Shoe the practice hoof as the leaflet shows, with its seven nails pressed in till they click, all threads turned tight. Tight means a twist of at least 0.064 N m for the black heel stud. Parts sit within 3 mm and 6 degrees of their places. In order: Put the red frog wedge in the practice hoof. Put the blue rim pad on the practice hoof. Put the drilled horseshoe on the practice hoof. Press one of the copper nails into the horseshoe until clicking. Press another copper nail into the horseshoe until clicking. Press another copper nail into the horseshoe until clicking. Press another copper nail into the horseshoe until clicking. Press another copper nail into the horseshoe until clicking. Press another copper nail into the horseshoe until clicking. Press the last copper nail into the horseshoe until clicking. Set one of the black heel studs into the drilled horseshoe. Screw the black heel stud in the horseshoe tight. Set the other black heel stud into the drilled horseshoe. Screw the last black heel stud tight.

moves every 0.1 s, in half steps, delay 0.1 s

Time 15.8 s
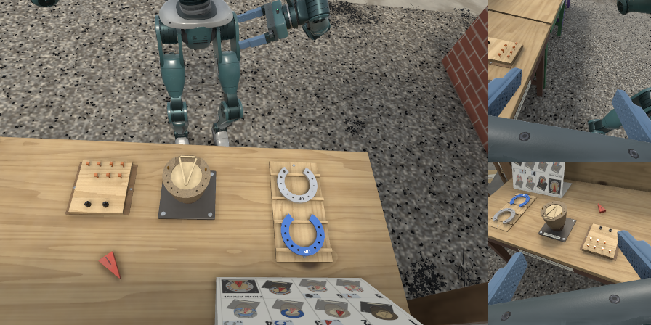C559 R413622439539548421414488450110e354660494 L511642440409540493495504600110e582669497

hold
B503500499
B512500495
B525500490
B538500484
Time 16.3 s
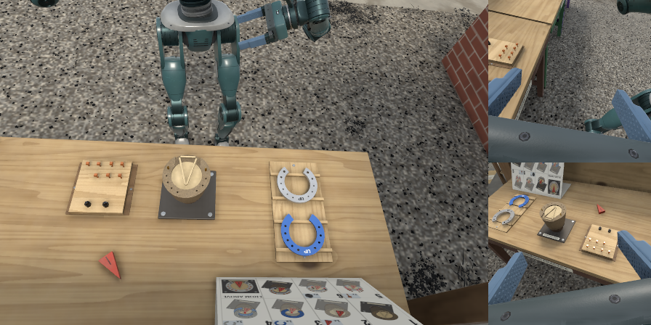C559 R413622436538547421414488451110e354659492 L510642436409540495496504600110e583669491

B549500480
B557500476
B563500474
B566500472
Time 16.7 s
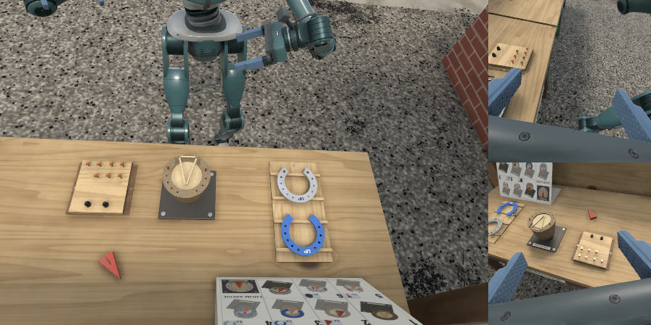C559 R411622418533548419411488457110e356660478 L508642412408540501502504600110e584669462

B568500472
B566500473
B562500474
B556500476
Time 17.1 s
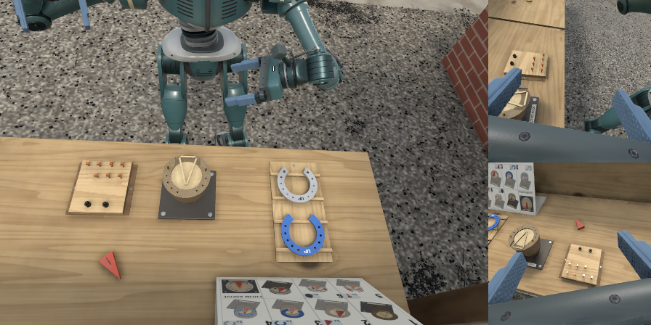C559 R407622396526548416408488464110e357660460 L504642382409540508510504599110e583669427

B548500480
B537500485
B525500490
B512500495
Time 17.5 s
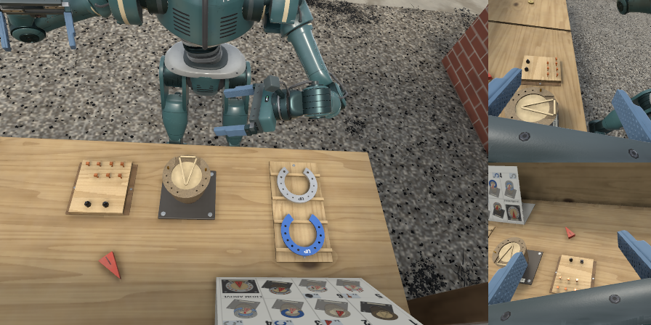C559 R404622383522548415406488468110e357660450 L500642364409540513515504599110e581669406

hold
hold
hold
hold
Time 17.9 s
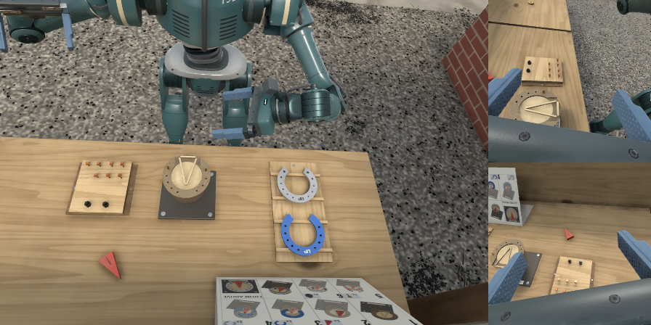C559 R404622383522548415406488468110e357659450 L500642365409540513515504599110e581669405

hold
hold
hold
R500506500 L500506500
R500516500e500516500 L500516500e500516500
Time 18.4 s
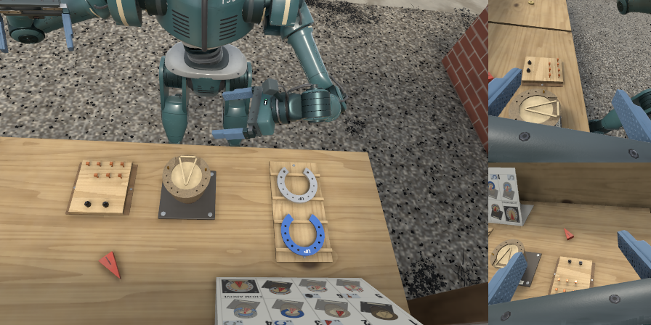C559 R404623383522548415406488468110e358660449 L500642364409540513515504599110e581669405

R500524500e498522501 L500524500e499524498
R500520500e497518499 L500518500e499522498
L500506500
R500500500
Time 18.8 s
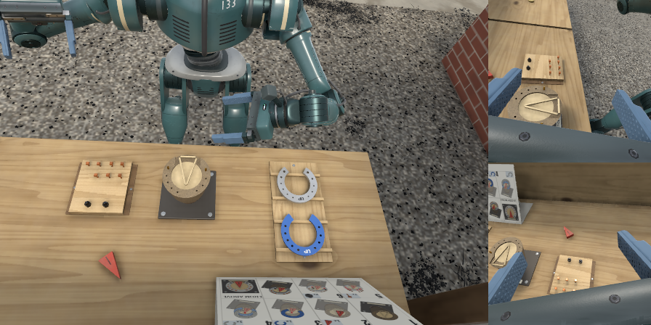C559 R404626383522548415406488468110e357664449 L500646364409540513515504599110e581673405

hold
hold
hold
Re503504492
Re505508482
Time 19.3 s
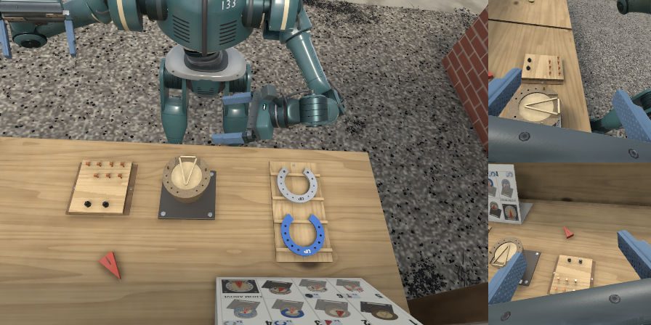C559 R404626383522548415406488468110e358664449 L500646364409540513515504599110e581673405

Re509512475
R502504495500500500460 L503502497501498497460
R507518480505498502460e505508487 L516508491504494494460
R511536460508496503460e502504499 L531520482508488488460
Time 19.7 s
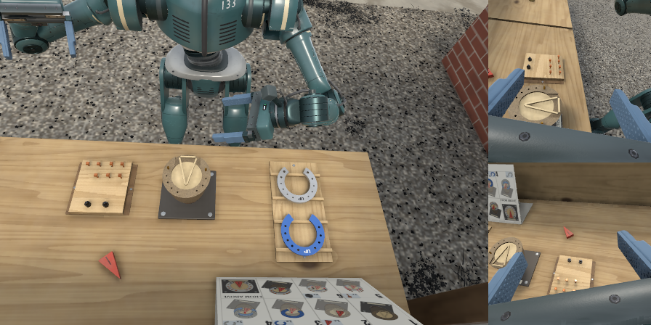C559 R404628381523549416406488468100e359666445 L501646364410542511514503599095e582672405

R517554438511494506462e498496505 L547530473514480481460
R520568426514494507500 L556536467517476478460
R524572420516494506500 L561538465517474478467
R523574418516492506500 L564540462517472478500
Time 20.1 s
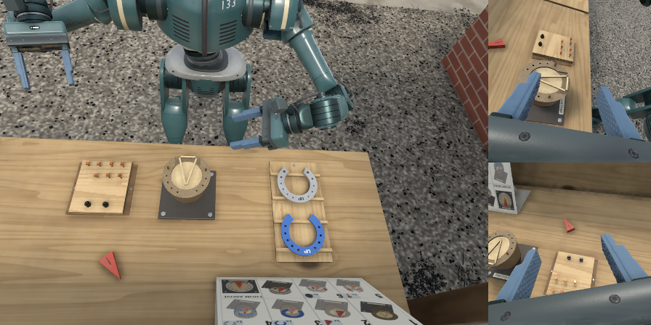C559 R409640367524558422408487462064e357662446 L512654357416553503497491600059e588669408

R522574419516492506500e486454482 L562538462515472478500
R519574422515494504500e503482457 L561538465515472478500
R521574421515494504500e520516435 L561540465515470478500
R522574421515492504500 L563542464513468479500
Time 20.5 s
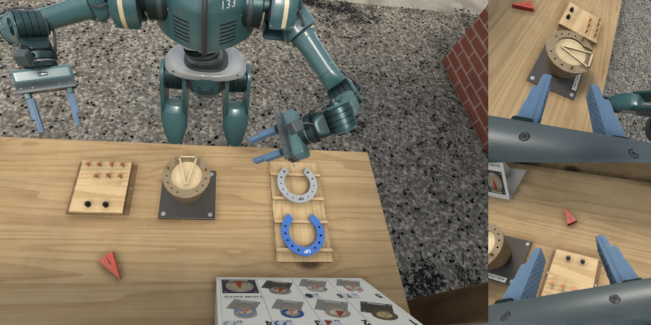C559 R413656351526567430411489456062e358658438 L525662350425566493475482595044e594666411

R524576420516490506500 L563542464511466480500
R524576420514490507500 L563540464511466480500
R524576420516492506500 L563540464512466482500
R524578420515492504500 L566540465510466483500
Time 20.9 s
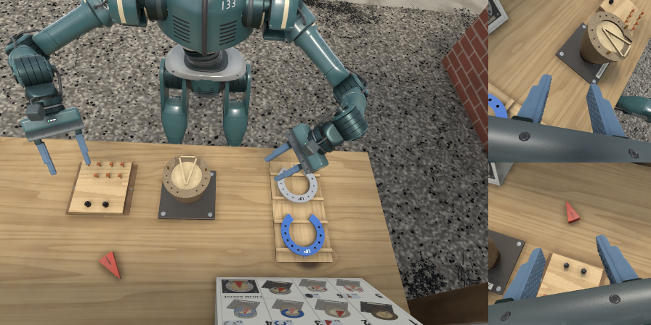C559 R418672334527576440415490449062e367666422 L538670343438576482450479584044e598663414

R525578422515492504500 L566542465508464483500
R523578422515492504500 L564542466506464484500
R521578423515492504500 L563544464506464484500
R520580426515490504500 L563544464504464485500
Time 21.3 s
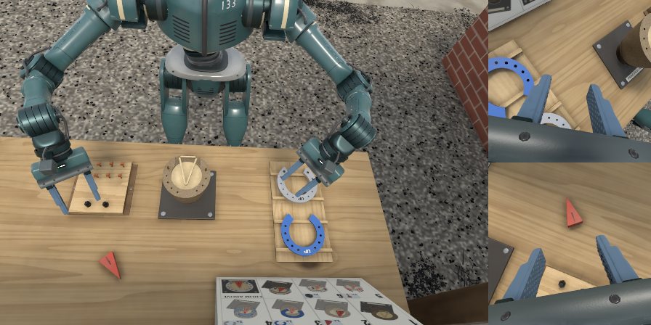C559 R423688318528583451418494443062e380669409 L552679335453584472428482567044e600662416

R521582428515490504500 L563542464503462486500
R520582430515490504500 L562544467503462486500
R518582436513492505500 L560546468502462488500
R516578445512492503500 L561548469502462488500
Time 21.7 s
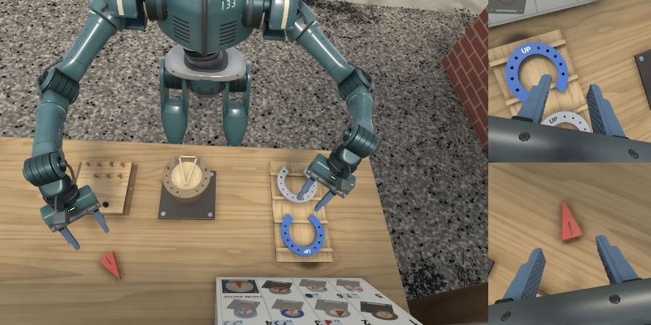C559 R428706304528588463423498437062e395668397 L565688328470588464411488545044e601663417

R513562464510494502500 L561548469499462487500
R507542480507496501500 L556548469497462488500
R502520490 L548550475496462491500
R501506497 L539548479494466492500
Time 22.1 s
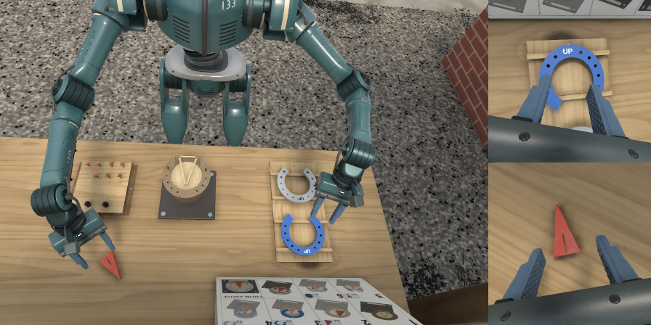C559 R429715299528591469425500434062e405665391 L577698322488589457402496519044e600665418

L527542486495474493500
L518530492498482494500
L509514496
L502504499
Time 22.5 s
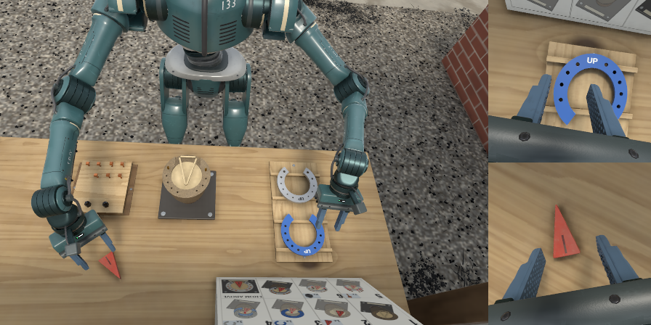C559 R429716299528591469425500434062e405665391 L581705320497589454400500505044e599667418

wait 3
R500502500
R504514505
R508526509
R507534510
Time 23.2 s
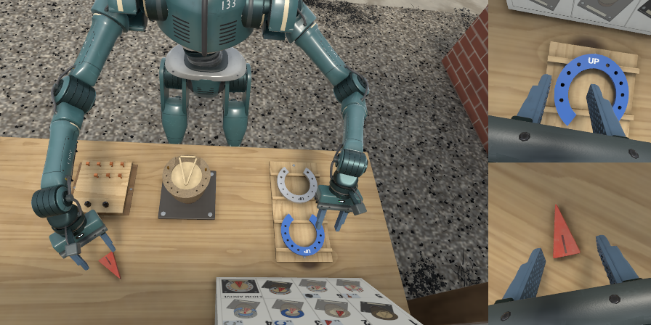C559 R430717300528591469425500434062e404667392 L581705320497589454400500506044e599667418

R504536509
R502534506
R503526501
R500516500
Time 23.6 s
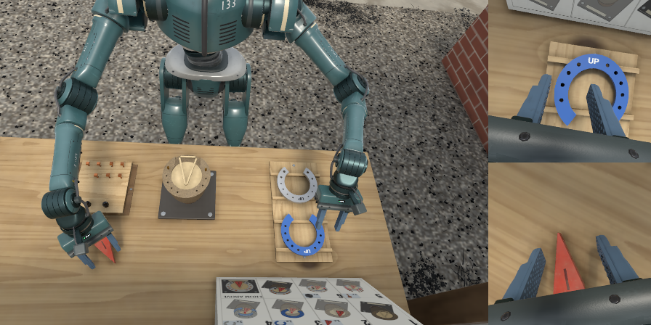C559 R431724301528591468425500434062e405669393 L581705320497589454400500506044e600667418

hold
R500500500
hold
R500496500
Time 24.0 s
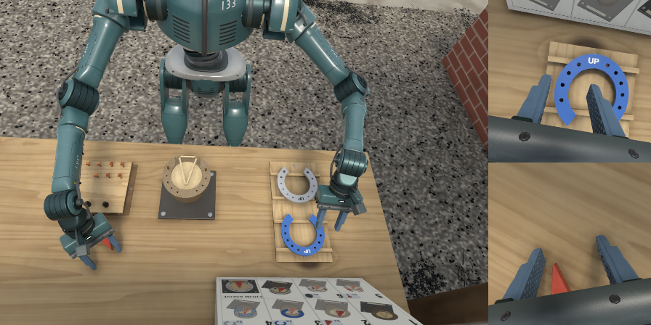C559 R431726301528591469425500434062e405669393 L581705320497589454400500506044e600667418

R498480501501500502500
R496464506503500503500
R483452527508498508500
R469456548514498512500e460498517
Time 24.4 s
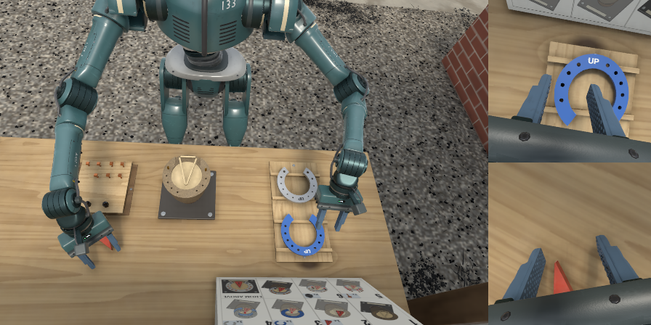C559 R430721302527592470425500434062e402668393 L581705320497589454400500506044e600667418

R460470563517500514500 L500500500
R459486566517500514500
R466504552514500512500
R479514533509500507500
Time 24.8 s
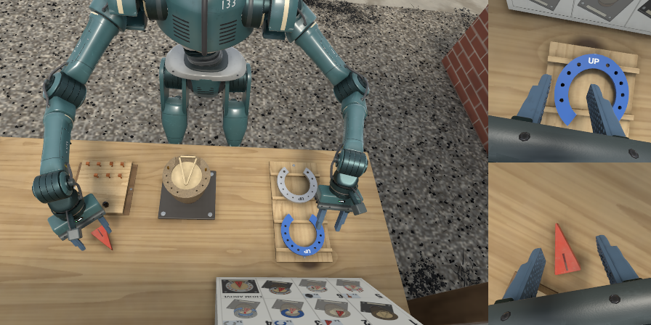C559 R422715315517596480425499433062e393669398 L581705320497589454400500506044e599667418

R491512515506500504500
hold
hold
hold
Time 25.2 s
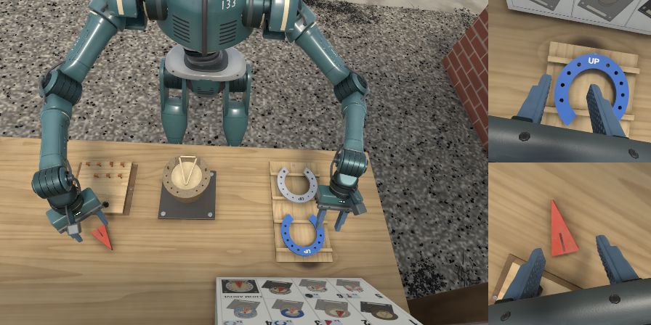C559 R420717317515597483425500433062e392669399 L581705320497589454400500506044e599667418

R504518509
R508536518500498500500
R505546517
R503540507
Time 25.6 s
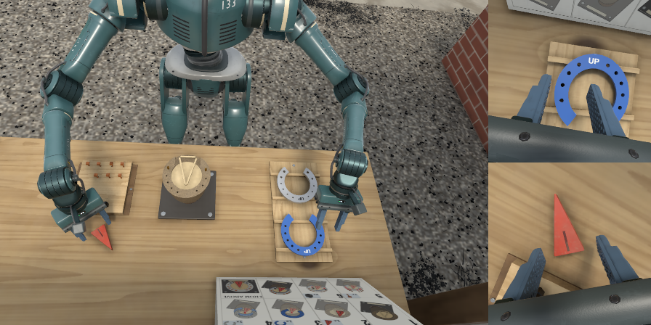C559 R421723320515597483426500433062e392672401 L581705320497589454400500506044e599667418

R501526502
hold
hold
hold
R500500500500500500460
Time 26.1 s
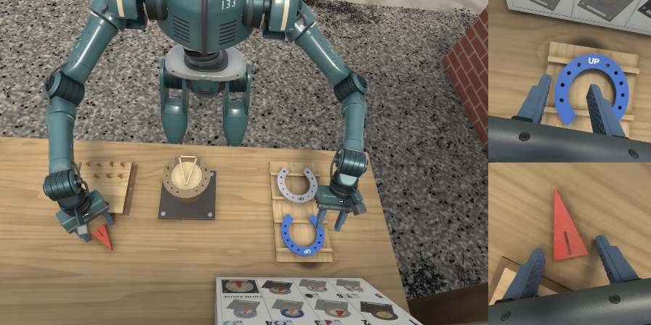C559 R421726320515597483426500433062e392673402 L581705320497589454400500506044e599666418

R500500500500500500460
R500500500500500500460
R500500500500500500460
R500500500500500500460
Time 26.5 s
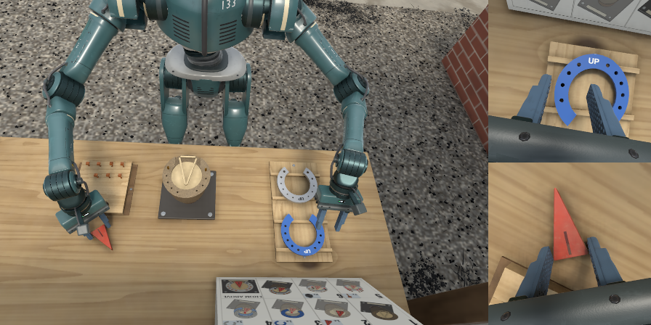C559 R421726320515597483426500433040e392673402 L581705320497589454400500506044e599666418

R500500500500500500490
R500500500500500500490
R500500500500500500490
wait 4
R502478499500502500500
R503452503500506500500
R509424507500514500500
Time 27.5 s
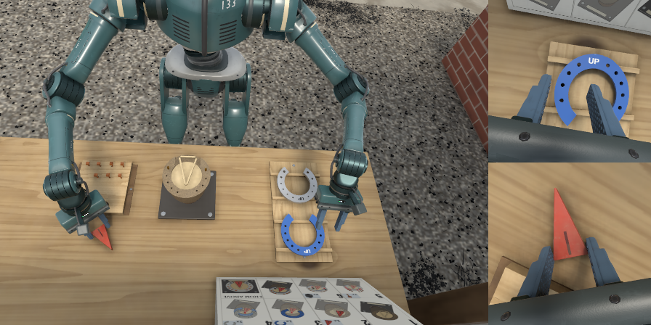C559 R421723320515597483425500433040e391672401 L581705320497589454400500506044e599666418

R519412514502520499500
R531406521502522499500e495486493
R544412531502522499500
R556420539501522502500
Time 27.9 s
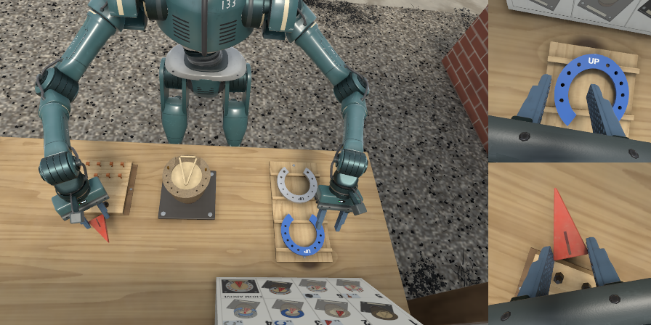C559 R426705324512598482417500444040e390669401 L581705320497589454400500506044e599667418

R564428547501522502500
R572440552502522499500e512492488
R575448553502524499500e506476484
R578458556502524499500e502462480
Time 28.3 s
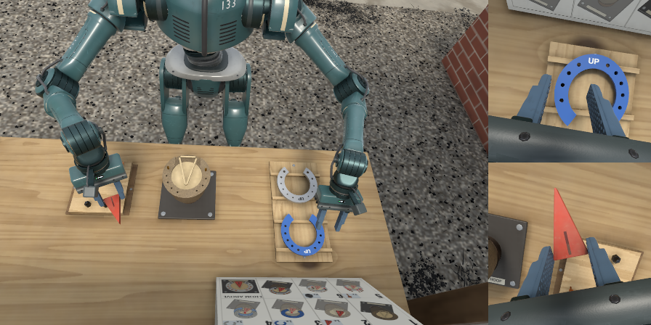C559 R439691334509598480409500459040e391666398 L581705320497589454400500506044e599667418

R580466559500524500500e503454477
R583474560499522498500e509456476
R585480561499522498500e519452472
R588488562501524497500e528448468
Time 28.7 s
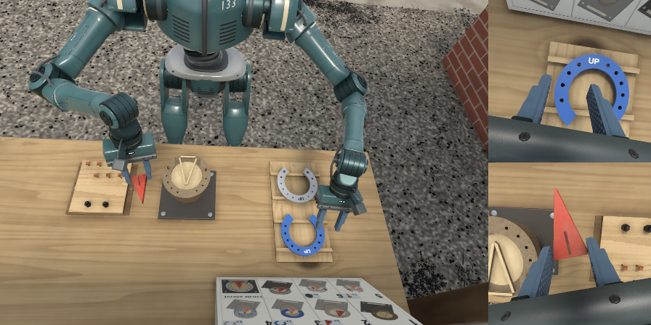C559 R456684346505597478403499474040e393656393 L581705320497589454400500506044e599667418

R585494561502524499500e536446467
R582504558499522498500e539446470
R572512552499520498500e544462475
R552520539499516498500e539488483
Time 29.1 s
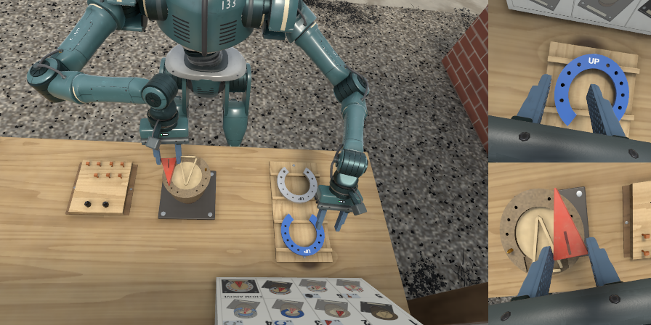C559 R473684359502597477401500490040e401646387 L581705320497589454400500506044e599666418

R532522523500512500500
R513516510
R503506503
hold
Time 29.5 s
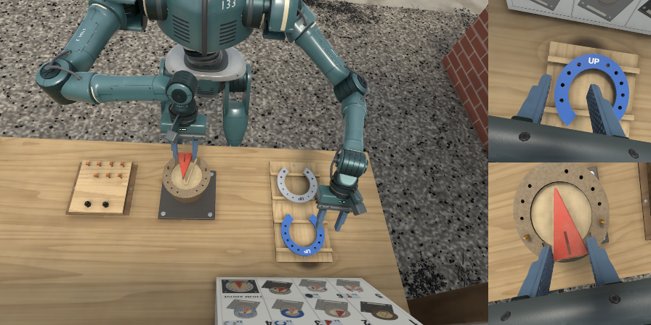C559 R479687363500597477400500497040e405647385 L581705320497589454400500506044e599667418

hold
R503510503
R506518508500498500500
R507520512
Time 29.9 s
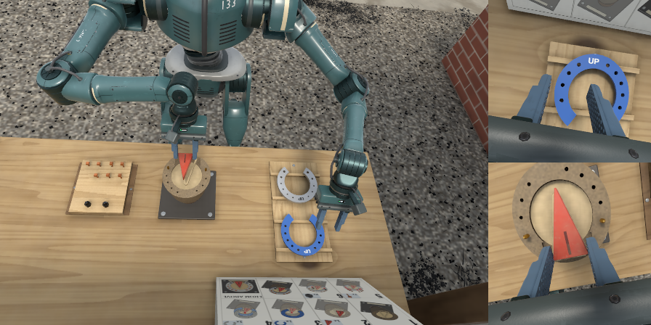C559 R479689364500597478400500497040e405648386 L581705320497589454400500506044e599667418

R505518511
R502520506
R501522502
R499518498
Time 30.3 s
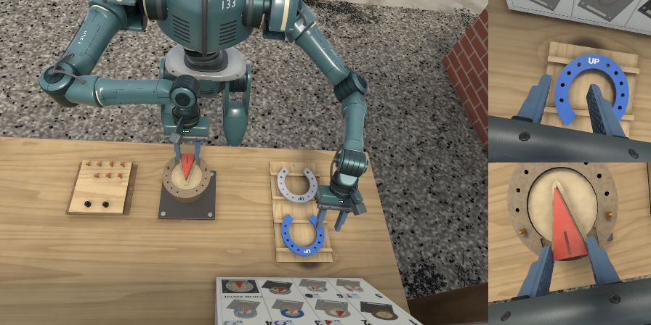C559 R480693366501597477400500496040e406650386 L581705320497589454400500506044e599667418

R500512500
R500506500
hold
hold
R500500500
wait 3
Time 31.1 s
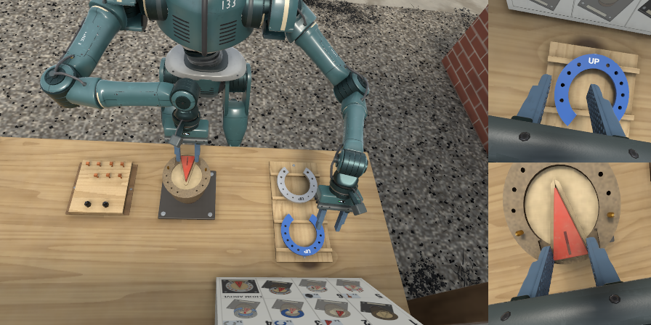C559 R480694366501597477400500496040e405651386 L581705320497589454400500506044e599667418

R500500500500500500512
hold
hold
hold
R500492500 L502504504
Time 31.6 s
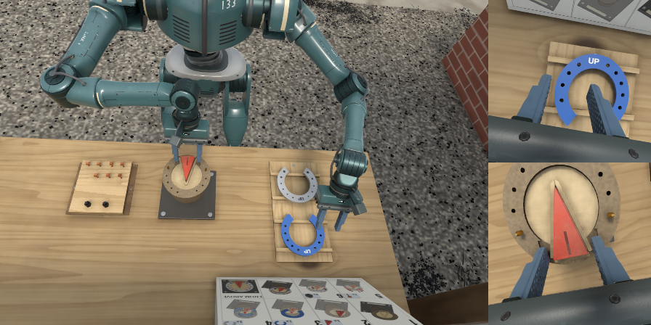C559 R480694366501597478400500496052e405651386 L581705320497589454400500506044e599667418

R496474502 L507514510
R483460501497500499540 L508528514502498499500
R456460499496500500540 L508542514
R427470497493500499540 L502546510504500500500
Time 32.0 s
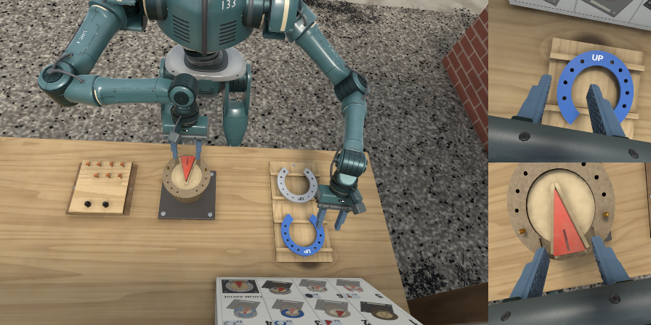C559 R478689366501597476400500496056e402648387 L582709322498589454400500505044e600668420

R406484495491500499540 L502538506
R395496495491500499540 L499524503
R392508497492500501500 L501512502
R392514497491500499500
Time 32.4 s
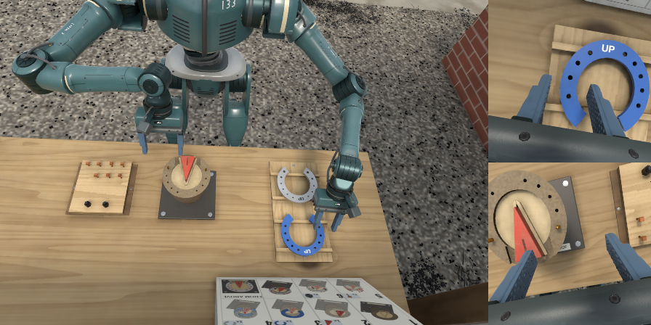C559 R458686365502595470400500496092e382647398 L582716323497590456400500505044e600670421

R394518496491500499500
R394522496491500499500
R395526495492502501500
R400532495492502501500
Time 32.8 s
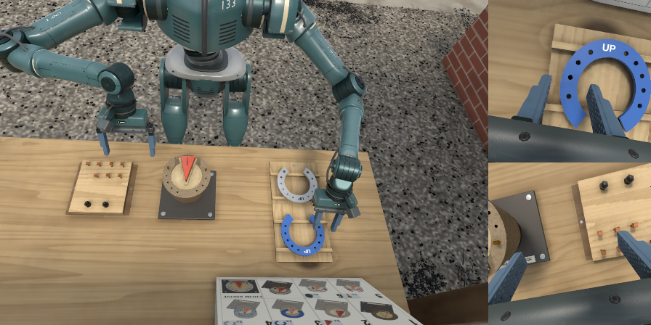C559 R436690363502593464400501496110e365646416 L582716323497590456400500505044e600670421

R409538496491500499500
R423540498491500499500
R447536499
R471528499496500502500
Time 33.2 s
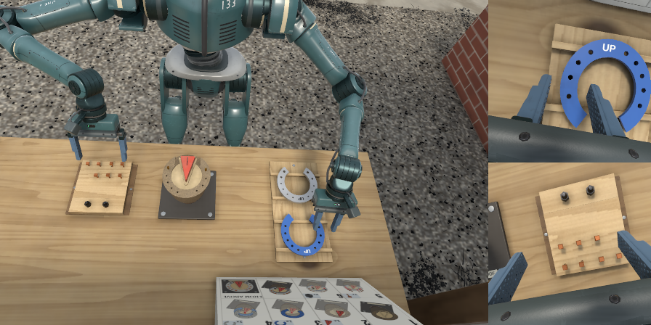C559 R419698363502591459400501496110e357645431 L582716323497590456400500505044e600670421

R490516498
hold
hold
hold
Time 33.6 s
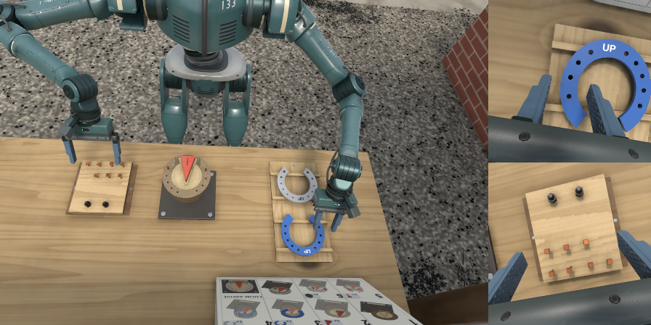C559 R416701362502591458400500496110e356645432 L582716323497590456400500505044e600670421

L498512486
L496524476
R500500500 L496530480
L498528490
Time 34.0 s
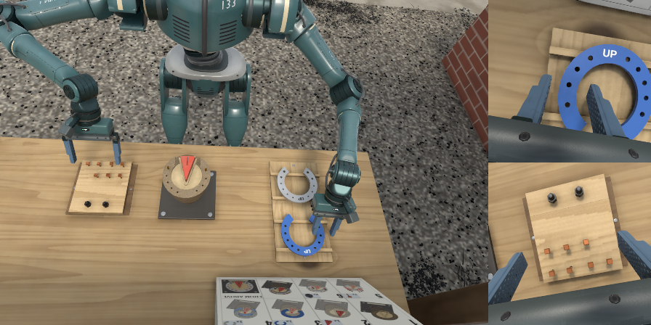C559 R416701362502591458400500496110e356645432 L582720320497590456400500505044e597671418

L499520498
hold
hold
hold
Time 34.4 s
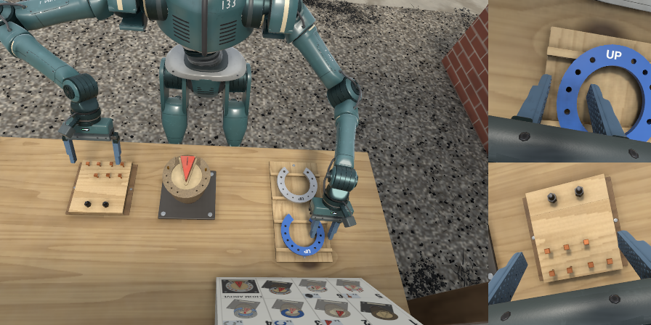C559 R417701362502591458400500496110e356645432 L582722320497590456400500505044e596672418

L500498500500500500460
L500500500500500500460
L500500500500500500460
L500500500500500500465
hold
